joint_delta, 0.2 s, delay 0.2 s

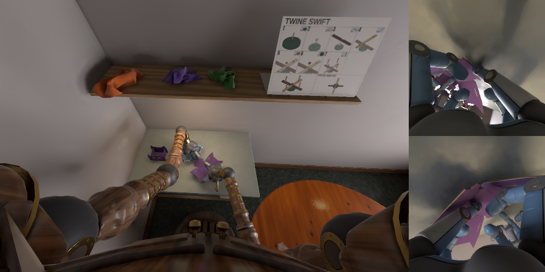R joints 8 -15 -21 97 14 -58 -41, 499 -17 815, 35 37 -86, 58 63 51, 12, tips 0 3 177, 35 0 132, 0 34 132, -35 0 132. L joints -15 28 24 48 9 -96 -138, 609 103 815, -34 -36 -87, 60 63 -50, 13, tips 0 -2 178, 34 0 132, 0 -34 132, -34 0 132. Torso joints 616. Base. Camera 107 4 1850, 58 3 -81, 5 -100 0

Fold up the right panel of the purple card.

R500501499495499500501513t500486506i500500500m500500500r500500500 L488488501527508488510503t500503502i500500500m500500500r500500500
